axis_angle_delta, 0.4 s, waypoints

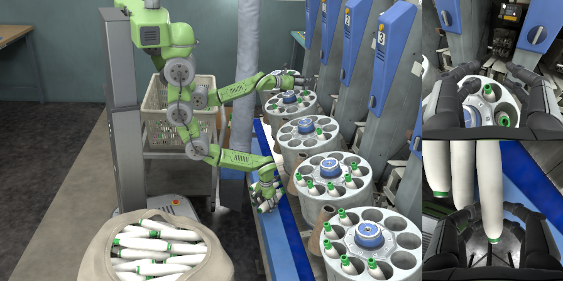R 459 -310 496, 16 7 -98, 41 -91 0, 32, tips 19 -25 146, 18 23 146, -18 24 146, -18 -23 146. L 772 -31 978, 99 -1 -10, 1 -99 12, 44, tips 18 30 147, 18 -30 147, -18 -30 146, -18 30 147. Base. Camera -262 -1367 1566, 33 80 -50, 93 -36 3

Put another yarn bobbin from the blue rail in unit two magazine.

right position: -1.2 2.2 6.0; rotation: 0.91 -0.37 0.19 7.6; gripper: 1.7; thumb: 0.0 1.7 -0.6; index: 0.0 -2.2 -0.8; middle: 0.0 -2.2 -0.8; ring: 0.0 2.3 -0.9
left position: -6.5 0.7 2.0; rotation: -0.50 0.86 -0.07 8.1; gripper: 5.4; thumb: 0.0 0.4 0.0; index: 0.0 -0.5 0.0; middle: 0.0 -0.5 0.0; ring: 0.0 0.5 0.0
base: 0.0 0.0 0.0
